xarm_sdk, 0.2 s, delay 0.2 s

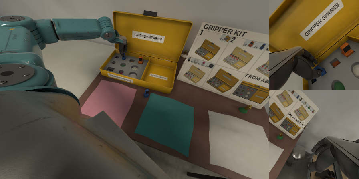R 619 -391 182, 0 0 -100, 99 13 0, 40, tips 15 19 124, 21 74 125, 4 74 125. L 523 502 75, 5 0 -100, -91 -42 -5, 23, tips 15 -28 124, 21 -66 126, 4 -66 125. Base. Head 43 54. Camera 144 50 477, 43 40 -81, 68 -73 0
right.set_servo_cartesian([618.9, -391.0, 182.3, -179.9, 0.0, 97.6])
right.set_gripper_position(355)
right.move_thumb(15.2, 19.1, 124.0)
right.move_index(21.1, 74.0, 125.4)
right.move_middle(4.2, 74.4, 125.1)
left.set_servo_cartesian([523.1, 501.7, 74.7, -177.3, -1.2, -65.3])
left.set_gripper_position(204)
left.move_thumb(15.3, -27.7, 124.4)
left.move_index(21.3, -65.9, 125.7)
left.move_middle(4.1, -65.5, 124.8)
base.move(0.0, 0.0, 0.0)
head.move(43.0, 54.3)

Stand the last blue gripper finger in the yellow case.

right.set_servo_cartesian([618.5, -391.1, 182.3, -179.9, 0.0, 97.6])
right.set_gripper_position(357)
right.move_thumb(14.8, 18.9, 123.9)
right.move_index(21.0, 74.6, 125.3)
right.move_middle(4.2, 73.5, 125.1)
left.set_servo_cartesian([514.0, 472.5, 133.9, -179.9, 0.0, -64.6])
left.set_gripper_position(202)
left.move_thumb(15.3, -27.6, 124.4)
left.move_index(21.7, -66.4, 125.7)
left.move_middle(4.1, -65.6, 124.7)
